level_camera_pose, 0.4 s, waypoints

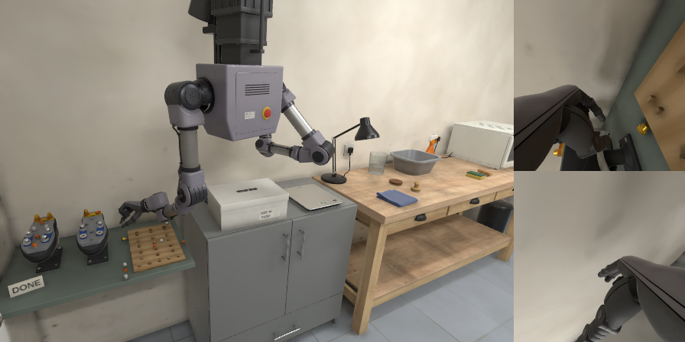R 71 246 1612, 50 -68 53, -87 -41 29, 96, tips 15 -12 123, 26 105 124, 5 106 125, -16 106 122, -40 102 103. L -605 718 1211, -63 66 -41, 65 16 -74, 13, tips 15 -27 124, 22 -66 126, 5 -44 74, -11 -40 66, -27 -38 59. Base. Camera 813, 1 34 94, 100 -3 0
R518562653550432553413459529096t500500500i500500500m500500500r500500500l500500500 L349680553437566459565516426013t500500500i500500500m500500500r500500500l500500500 B500500500

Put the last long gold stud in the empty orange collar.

L347700551444573461569514429012
